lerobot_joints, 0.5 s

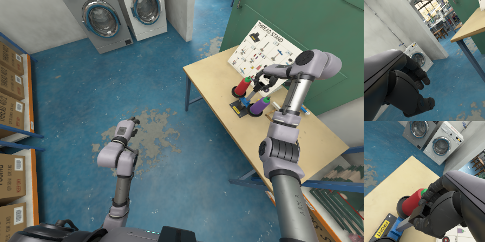R joints 56 14 68 35 -95 -35, 687 -316 246, 0 2 -100, 78 62 1, 23, tips 16 27 124, 22 65 125, 5 65 125, -12 43 55, -28 40 51. L joints -22 2 137 -5 -53 5, 409 291 120, 43 6 -90, -90 -4 -43, 25, tips 15 -27 124, 22 -67 125, 5 -67 125, -11 -40 66, -27 -38 59. Torso joints 369. Base. Head 9 67. Camera 218 9 739, 39 6 -92, 16 -99 0
{"right_j1.pos": 56.4, "right_j2.pos": 13.7, "right_j3.pos": 67.6, "right_j4.pos": 35.3, "right_j5.pos": -95.5, "right_j6.pos": -35.1, "right_grip.pos": 24, "right_thumb_x.pos": 15.7, "right_thumb_y.pos": 27.3, "right_thumb_z.pos": 124.1, "right_index_x.pos": 22.1, "right_index_y.pos": 65.5, "right_index_z.pos": 125.2, "right_middle_x.pos": 5.0, "right_middle_y.pos": 65.0, "right_middle_z.pos": 125.1, "right_ring_x.pos": -11.8, "right_ring_y.pos": 42.7, "right_ring_z.pos": 55.5, "right_little_x.pos": -27.7, "right_little_y.pos": 40.2, "right_little_z.pos": 51.0, "left_j1.pos": -22.0, "left_j2.pos": 2.1, "left_j3.pos": 137.0, "left_j4.pos": -4.8, "left_j5.pos": -53.0, "left_j6.pos": 5.0, "left_grip.pos": 26, "left_thumb_x.pos": 14.5, "left_thumb_y.pos": -27.0, "left_thumb_z.pos": 124.2, "left_index_x.pos": 22.2, "left_index_y.pos": -66.8, "left_index_z.pos": 125.3, "left_middle_x.pos": 5.0, "left_middle_y.pos": -66.5, "left_middle_z.pos": 125.4, "left_ring_x.pos": -11.3, "left_ring_y.pos": -40.2, "left_ring_z.pos": 66.2, "left_little_x.pos": -27.0, "left_little_y.pos": -37.6, "left_little_z.pos": 59.2, "t1.pos": 369.2, "forward.pos": 0.0, "left.pos": 0.0, "turn_left.pos": 0.0, "pan.pos": 9.2, "tilt.pos": 66.6}

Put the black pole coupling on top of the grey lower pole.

{"right_j1.pos": 56.0, "right_j2.pos": 13.7, "right_j3.pos": 66.9, "right_j4.pos": 35.4, "right_j5.pos": -94.9, "right_j6.pos": -35.9, "right_grip.pos": 8, "right_thumb_x.pos": 19.0, "right_thumb_y.pos": 57.4, "right_thumb_z.pos": 113.0, "right_index_x.pos": 21.1, "right_index_y.pos": 49.6, "right_index_z.pos": 120.1, "right_middle_x.pos": 5.0, "right_middle_y.pos": 50.5, "right_middle_z.pos": 119.1, "right_ring_x.pos": -11.6, "right_ring_y.pos": 42.3, "right_ring_z.pos": 55.8, "right_little_x.pos": -27.5, "right_little_y.pos": 40.2, "right_little_z.pos": 50.9, "left_j1.pos": -22.0, "left_j2.pos": 2.2, "left_j3.pos": 137.0, "left_j4.pos": -4.8, "left_j5.pos": -53.0, "left_j6.pos": 5.0, "left_grip.pos": 25, "left_thumb_x.pos": 14.6, "left_thumb_y.pos": -26.9, "left_thumb_z.pos": 124.2, "left_index_x.pos": 21.9, "left_index_y.pos": -66.8, "left_index_z.pos": 125.3, "left_middle_x.pos": 5.0, "left_middle_y.pos": -66.6, "left_middle_z.pos": 125.3, "left_ring_x.pos": -11.6, "left_ring_y.pos": -40.8, "left_ring_z.pos": 65.6, "left_little_x.pos": -27.1, "left_little_y.pos": -37.5, "left_little_z.pos": 59.3, "t1.pos": 369.3, "forward.pos": 0.0, "left.pos": 0.1, "turn_left.pos": 0.0, "pan.pos": 9.2, "tilt.pos": 66.6}
